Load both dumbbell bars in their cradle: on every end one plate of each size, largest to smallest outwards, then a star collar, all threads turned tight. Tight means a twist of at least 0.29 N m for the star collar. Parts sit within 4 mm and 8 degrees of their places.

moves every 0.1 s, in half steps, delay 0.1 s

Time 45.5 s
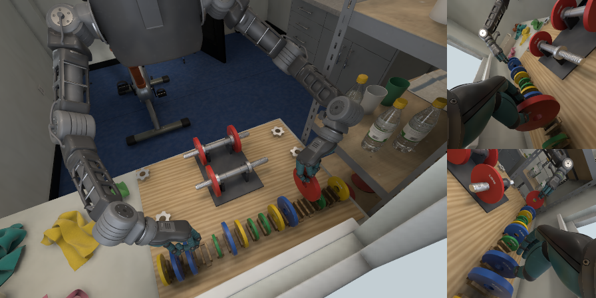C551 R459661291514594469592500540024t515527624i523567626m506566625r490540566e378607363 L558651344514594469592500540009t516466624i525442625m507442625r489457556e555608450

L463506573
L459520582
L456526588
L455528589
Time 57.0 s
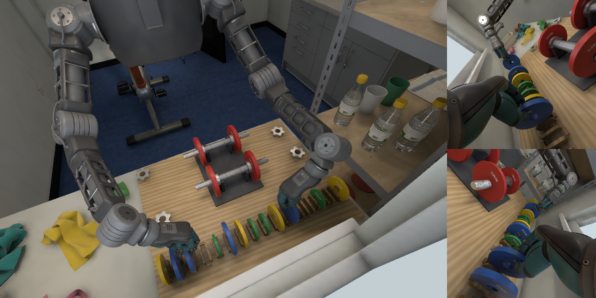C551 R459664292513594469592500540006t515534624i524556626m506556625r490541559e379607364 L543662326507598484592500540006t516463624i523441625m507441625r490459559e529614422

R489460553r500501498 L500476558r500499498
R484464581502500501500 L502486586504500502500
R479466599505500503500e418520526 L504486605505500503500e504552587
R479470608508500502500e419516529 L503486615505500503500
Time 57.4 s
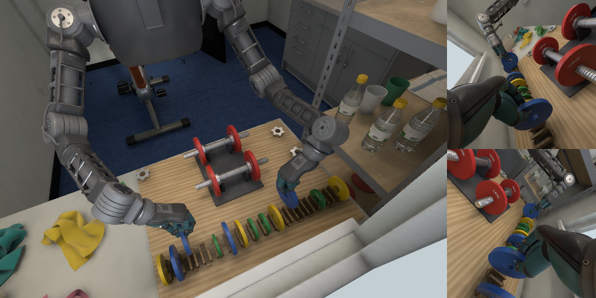C551 R456655304513594469592501539006t515535624i524556626m506556625r490542556e368611367 L542657340507599485592500540006t516463624i523441625m507441625r490458556e531621432

R478484612508500502500 L499488618507500504500
R477502614507500504500 L497492617509502504500
R477514614507498504500 L494496615509502504500
R478520612508498502500 L485502606507500504500e502518599
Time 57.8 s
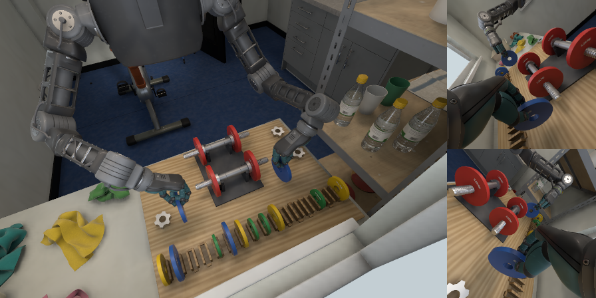C551 R451654328510596474592501539006t515535624i524556626m506556625r490542556e352615373 L542656364504599490592500539006t516463624i523441625m507441625r490458556e531630452

R478522612508500502500 L473508598507500504500e504510603
R478520612507500504500 L463514600509500504500
R478518612507500504500 L460516607509500504500
R478518612509500504500 L454516609509500504500
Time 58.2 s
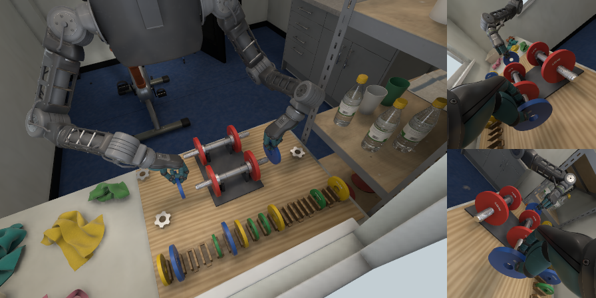C551 R446659351509597479592501540006t515535624i524556626m506556625r490542556e341618382 L535659385502600494592500540006t516463624i523441625m507441625r490458556e531633472

R478520612510500503500 L452516606507500504500
R481518605 L453516597507500504500t500476490r500499500e453498593
R486514591504500502500 L457514586
R490508569 L466510563
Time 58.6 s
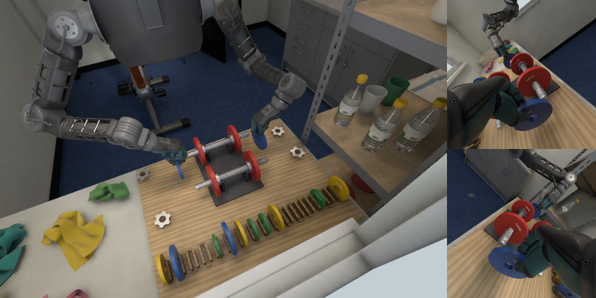C551 R442664374507598483592500539006t515535624i524556626m506556625r490542556e332618391 L525663407500600499592500540006t516463624i523441625m507441625r490457556e523633493

R495504547 L479504543
R497500523 L491498522
R500498509 L496496509
R501496503
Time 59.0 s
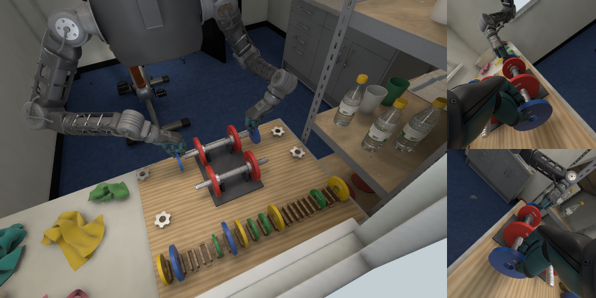C551 R440665382507598484592500539006t515535624i524556626m506556625r490542556e329619395 L521664415500600499592500540006t516463624i523441625m507441625r490457556e517631504

hold
hold
hold
R512490504503500495500 L491488496499500506500
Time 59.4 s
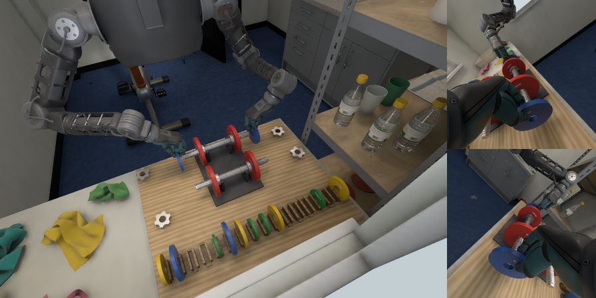C551 R440665383507598484592500539006t515535624i524556626m506556625r490542556e329619395 L521664415500600499592500540006t515463624i523441625m507441625r490457556e517631504

R521484508505500489500 L483482494497500510500
R521486508 L483484494
R513494504 L491494496498500504500
R508500502 L495498497
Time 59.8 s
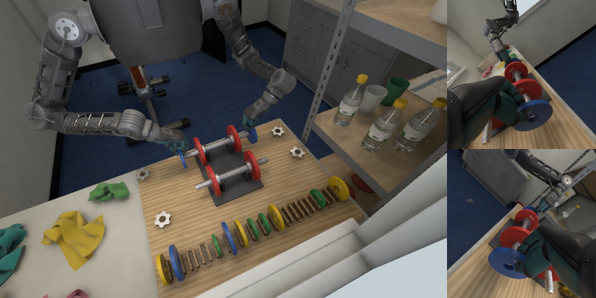C551 R443664384511598486592495539006t515535624i524556626m506556625r490542556e330620396 L518663414496600498592505540006t515463624i523441625m507441625r490457556e516632504

R508500502 L495500497
R508500502 L495500497
R507500504 L494500495
R510498503 L492498494
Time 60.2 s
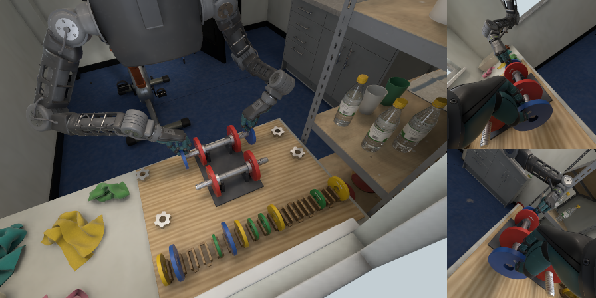C551 R445665385511598486592495539006t515535624i524556626m506556625r490542556e331621396 L517664414495600498592506539006t515463624i523441625m507441625r490457556e515632504

R512496504 L490496493
R510496503 L493496496
L496496498
hold
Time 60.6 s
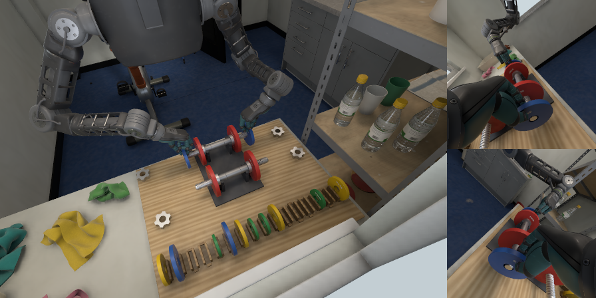C551 R447665386511598486592495539006t515535624i524556626m506556625r490542556e333622396 L515664413495600498592506540006t515463624i523441625m507441625r490457556e515632503

hold
R498498499508500484500 L503498499494500517500
R500504500513500470500t503519493i498490496m499492496r500501500 L501504498487500530500t501482493i499508497m499510495
R508504502511500474500t501506498i499497499m500497499r500501500 L489504495490500524500t500494498i500503499m499503499e475510496
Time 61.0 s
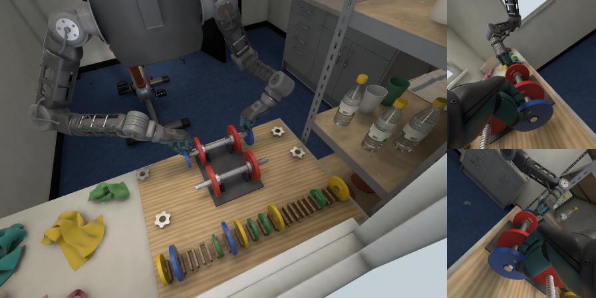C551 R447665386518598489591487539006t514535624i524556626m506557625r490542556e332622397 L515664413488599495591513539006t515463624i523441625m507441625r490457556e514633503

R519502507t500499500i500501500m500501500r500499500 L478502491t500501500i500499500m500499500
R518502509t501497500i500504500m500503500r500499500 L481502493499500502500t500503500i500497500m500497500
R508498506t501495500i500505500m500505499 L492496498t500504500i500495500m500495499
R496478503t501493500i500509500m500508500r500499504 L499476502t500507499i500494500m500494499r500502504
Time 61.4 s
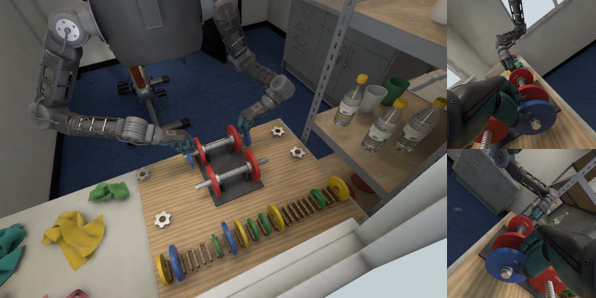C551 R450665387526596493590479539012t514531624i524558626m506559626r490542556e330622398 L512664411481598491590521539012t515466625i523439625m507439626r490457556e511634502

R492454503500502500500t501494500m500506500r500499505 L504454502502498501500t500508499i500496500r500501505e523492503
R487450498504514500500t500489500i500514500m500513500r500499505 L512450504506486501500t500514500i500489500m500489500r500501505e521490508
R484464496511530501500t500492500m500510500r500499506 L519464507513470500500t500510500r500501505e503494513
R471482495519554503500 L524480510523448503500m499493500r500501505e479500516
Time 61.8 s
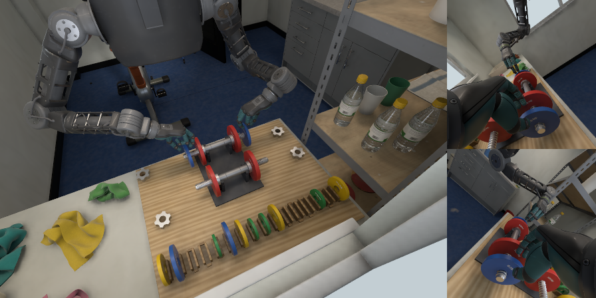C551 R449658387525596493592478533035t515521624i524571626m506571625r490541561e328620398 L513656412481598493587520545034t515478624i523429625m507429625r490458561e514633503

R464492491523574503500r500500504 L532492512534430504500t500502500r500501504e464500518
R462506490528584503500e476518602 L538506514538420504500e454500520
R465520489529588501500e496530623 L536520513538418504500e449502517
R474534489530590502500e523544637 L528534512538416504500e456498521
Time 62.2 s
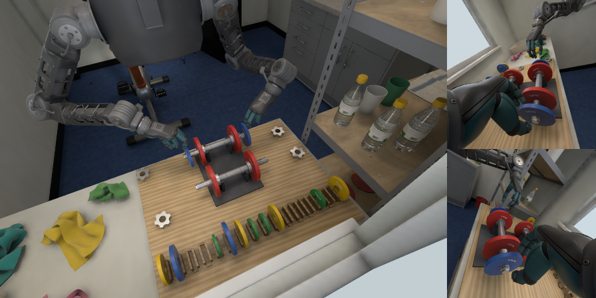C551 R442657385521598498596479480042t515518624i524576626m506575626r490540566e322621411 L519655415479598506555507584042t515482624i523425625m506425625r490460566e507633506

R481540493530590504500e551548644 L519540507538416504500e471492526
R491546496530588504500e580548648 L511544505539416502500e487486530
R498546499528588503500e604542646 L504546502539416502500e487490521
R506546501528586503500e621530634 L494544499537418503500e491496509
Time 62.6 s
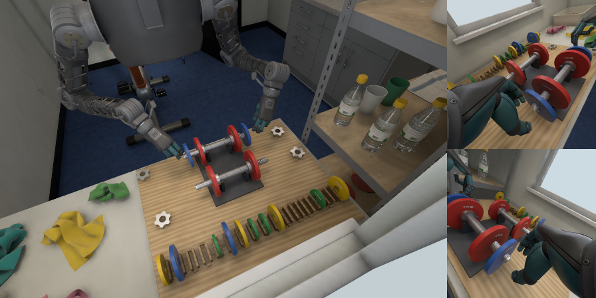C551 R438665384522597506565490425042t515518624i524576626m506575626r490540566e331630439 L523664417469594517499482598042t515482624i523425625m506425625r490460566e501632511

R513542504525580504500e614520598 L485542495534424504500e493500501
R527538509516554504500e576514540 L476538490521450502500e504498502
R538532513507524504500e535514493 L465536485511476501500e498500499
R549520518502506501500e515516465 L452522480
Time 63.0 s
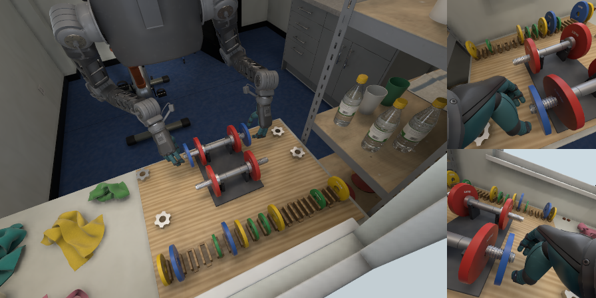C551 R442673385524597510525504403042t515518624i524576626m506575626r490540566e350634458 L519672415459589519458463583042t515482624i523425625m506425625r490460566e500631512

R555510523e515518456 L443508476
R559502525e523516467 L443500476e496506491
R552500521e528514476 L448500479e499504493
R533498514e518508487 L469498487t502500500i501499500
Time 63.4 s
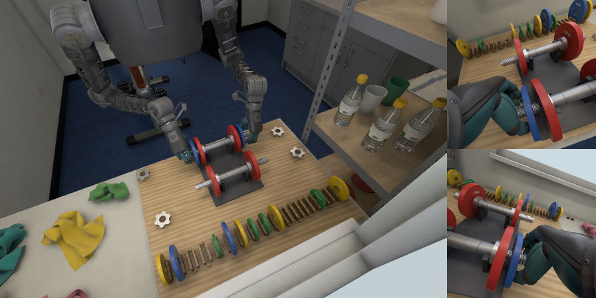C551 R451675389524597510523504403042t514518624i524576626m506575626r490540566e354638451 L509674411459589519457463582042t514482624i523425625m506425625r490460566e498632510

Rt502500501i500499500e506504492 Lt501500500
Rt504500501
Rt505500501 L495500497i503498501
R505498503t506500501 L496496498
R496480498500496500500t507500500i502499499 L507476504497506501500
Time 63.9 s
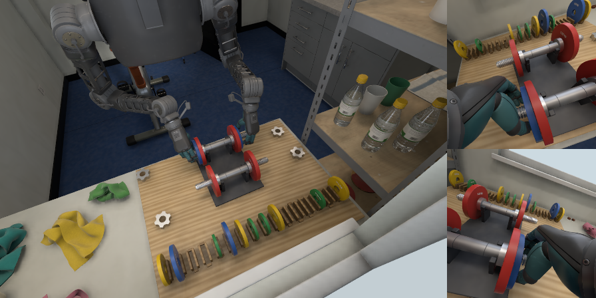C551 R454675390523597510523504403042t512519624i522576626m506575626r490540566e356639449 L506674410460589519456463582042t515482624i522426625m506425625r490460566e498633510

R484462487497490501500t505506500i502494500m500495500 L519452503494512499500t500495500i503504500m500504500
R479452458492476503500t502506500i501495500 L530436488492524494500i501506499
R480458428486460506500i500495500m500495500 L533430465487534489500i499506499m500504500
R485466392478442509500t499500500i499499500m500499500 L524430425482548487500t500496500i499505500m500504500
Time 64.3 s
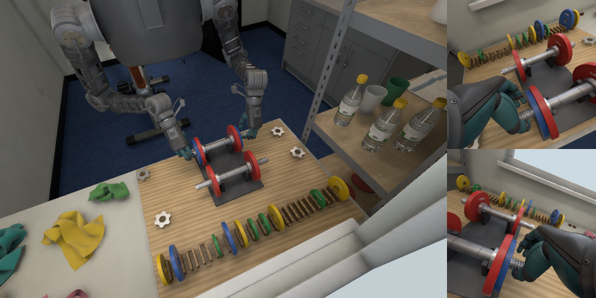C551 R451668386521597509534502406032t516524625i524571626m506571626r490540566e353639445 L510664409464591520465467588034t515478624i524429625m506428625r490460566e503632509

R491472370475432510500t500510498i499494499m500495499r500500499e454484338 L513434393477556484500m500504500
R494478356472426511500t500503500i500497500m500497500r500499500 L499448372476562481500t500497500m500504500
R496482352472426511500t500508498i500496499m500496499r500500499 L485462365476564481500t500497500i500501500m500502500
R498486356475426510500t500498500i500501500m500501500r500500501 L472480363476564481500t501487497i499506498m500506498r500500498e545500370
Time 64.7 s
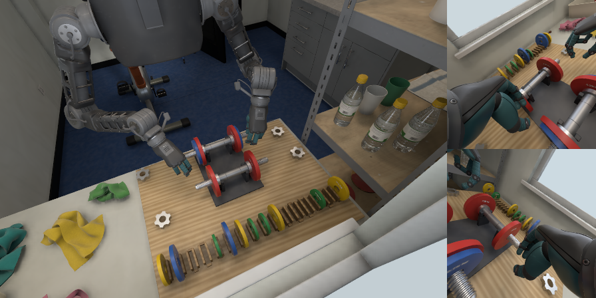C551 R450663359511599498574491433022t515529624i524566625m506567625r490540566e346636416 L513653387483597516500484599026t515475624i523433625m506433625r490460566e520635491

R500490357475426510500i500500501m500500501 L461492364474564480500t500497500i500502500m500501500r499500500e524496376
R498492356473426509500t500496501i500501501m500500501 L452504364473564482500t500493498i500504499m500504499r500500498e512492383
R496494355473426509500e530440394 L451512366473564482500t499506501i501497501m500497501r500500501e504488386
R496494355473426509500 L455518366475562483500m500498501
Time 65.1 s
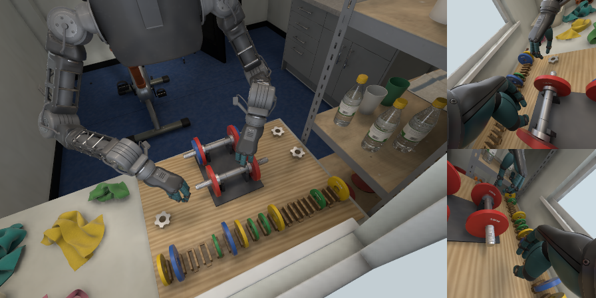C551 R449661330507599484597490480024t515528624i524567626m506566626r490540567e344623387 L506651359502600503542497591015t515467623i523437624m506436624r490460564e527634465

R499496359473428509500 L458520365473562482500
R499498368475434510500 L462522369473562482500t500502501
R500502379479444507500 L464522375475560483500
R501502404485462504500 L465522377479554485500
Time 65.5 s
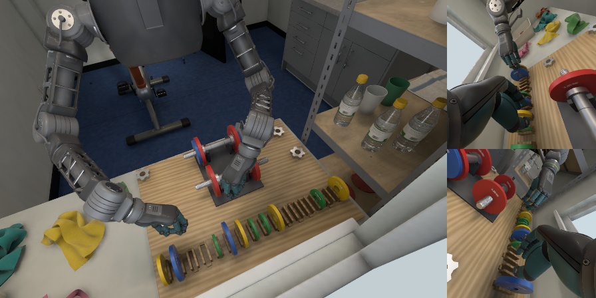C551 R449660301511595472596497529024t515527624i524567626m506566626r490540567e358613370 L499655332512598483577501564024t515473624i524434625m506434625r490460566e527629442

R501502427 L462520378480548486500e470442391
R499504457 L467518401487532491500e471442407
R499504479499500502500 L477514426493514496500
R498502495 L486510457
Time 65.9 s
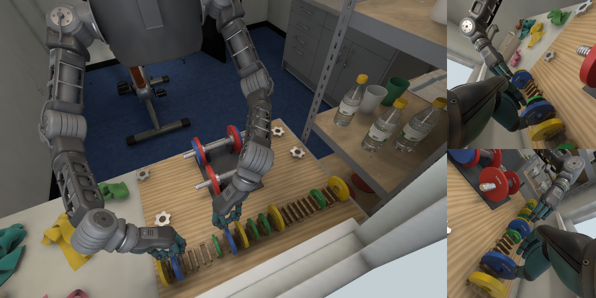C551 R449660287514594469592499540024t515527624i524567626m506566626r490540567e372605362 L494658308514594469592500540024t515473624i524434625m506434625r490460566e522618420

L490506479
L496502494
R502502501
hold
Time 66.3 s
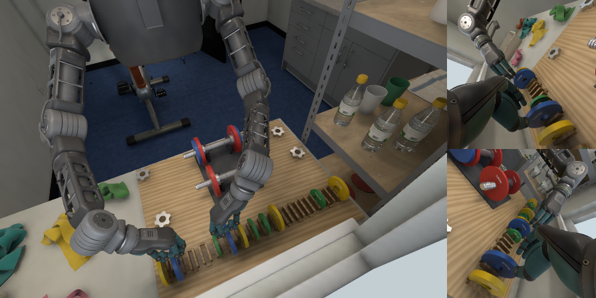C551 R449660287514594469592500540024t515527624i524567626m506566626r490540567e373605362 L492659304513594469592500540024t515473624i524434625m506434625r490460566e518614414

hold
R500510500 L498512499
R500522500 L499524497
R501536503 L498536499
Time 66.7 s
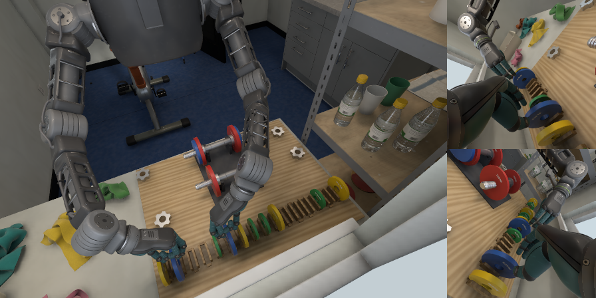C551 R449662287513594469592500540024t515527624i524567626m506566626r490540567e373605362 L492661304513594469592500540024t515473624i524434625m506434625r490460566e518614414

R502542501t500505500i500494500m500494500 L498540499t500494500i500505500m500505500
R502538501 L500536500
R500528500t500505500i500494499m500494499 L500528500t500495500i500505500m500505500
R500514500t500504500i500494499m500494499 L500514500t500495500i500505500m500505500
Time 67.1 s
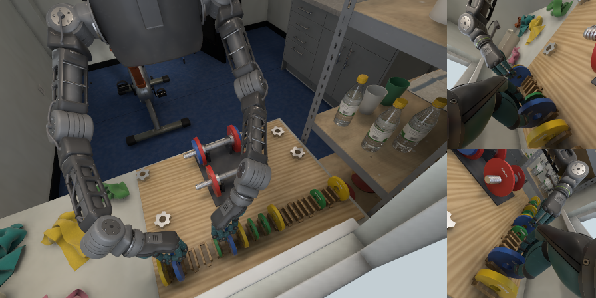C551 R449669287514594469592500540015t515531624i524561626m506561626r490540567e376606363 L492668304513594469592500540014t515468624i524438625m506438625r490460566e516615414

Rt500504500i500495500m500494500 L500506500t500496500i500505500m500505500
Rt500499500i500496500 Lt500495500i500505500m500505500
Rt500504499i500499500m500498499r500500499 Lt501494498i499502499m500502499
Rt501515495i499496498m500495496r500500497 Lt502485494i498506497m500506496r500500498
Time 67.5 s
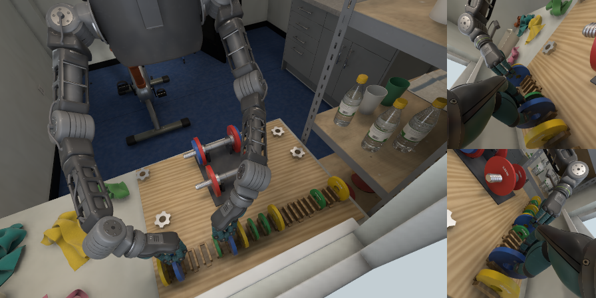C551 R450671287514594469592500540010t515532625i524557626m506556626r490540567e377607363 L492669304513594469592500540009t515466625i524442626m506442626r490460566e515615414

Rt502524491i498492496m499492495 Lt503476490i498510495m499510494r500500497
Rt502525490i498490495m499489494r500500497 L500500500t503476490i498512495m499511494r500500497
Ri498489496r500500497 Lm499512495r500500497
R500496500i498489496m499488494r500500497 L500496500r500500497
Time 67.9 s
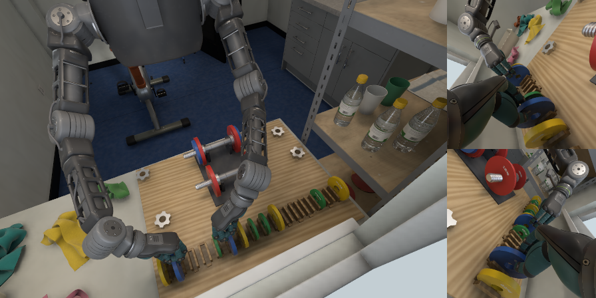C551 R449671287513594469592500540007t515535624i524557625m506557625r490540563e377607363 L492669304513594469592500540007t515464624i524442625m506442625r490460563e515615414

R500490500r500500497 L500490500m500511495r500500497
R500470500r500501497 L500472500t502477490r500499497
R503448499 L501448498
R504436500r500501497 L501418498r500499498
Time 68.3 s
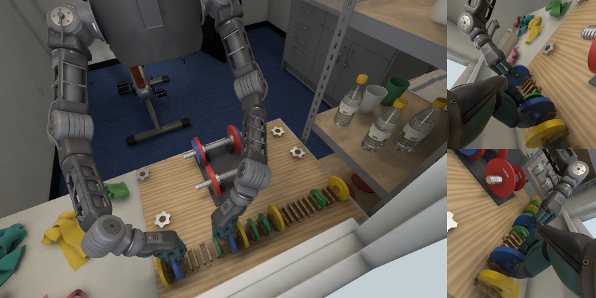C551 R449668288513594469592500540007t515535624i524557625m505557625r490541559e376607363 L492667305513594469592500540007t515464624i524442625m506442625r490459559e516615414

R503436508 L504400504
R504442536 L510404521r500499498
R505452561t502523491r500501499 L517418538
R507472589 L529438555
